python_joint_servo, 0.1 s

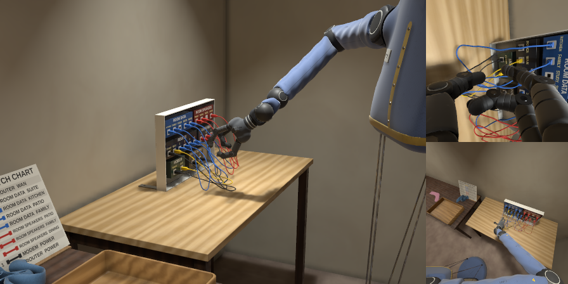R joints 19 87 -58 120 0 -49 115, 660 -619 1024, 74 -27 -62, 48 -44 76, 6, tips 0 -33 171, 15 17 178, -15 -25 119. Torso joints 921. Base. Camera 765 1569 1573, -4 -97 -23, -100 4 0
arm.servo_j([0.323, 1.513, -1.016, 2.103, 0.009, -0.863, 2.002])
arm.gripper.move(0.006)
arm.move_thumb(0.000, -0.033, 0.171)
arm.move_index(0.015, 0.017, 0.178)
arm.move_middle(-0.015, -0.025, 0.119)
torso.move(0.921)
base.move(0.000, 0.000, 0.000)

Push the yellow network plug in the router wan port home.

arm.servo_j([0.253, 1.482, -1.071, 2.073, 0.428, -0.820, 1.764])
arm.move_thumb(0.000, -0.032, 0.170)
arm.move_middle(-0.015, -0.025, 0.118)
